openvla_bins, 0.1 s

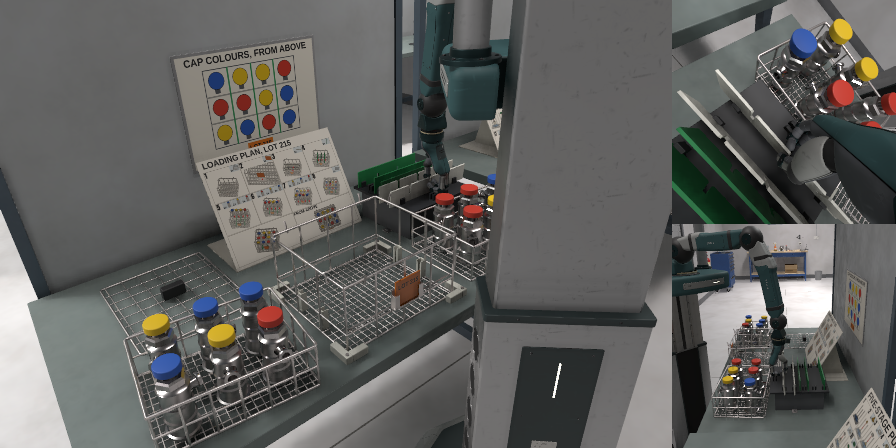R 253 -125 1414, -36 52 77, 58 78 -25, 0, tips 19 58 116, 23 69 98, 5 70 104. Base. Camera 1443, -6 -88 -46

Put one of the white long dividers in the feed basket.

127 125 127 128 128 128 0 128 128 128 128 128 128 128 128 128 128 128 128
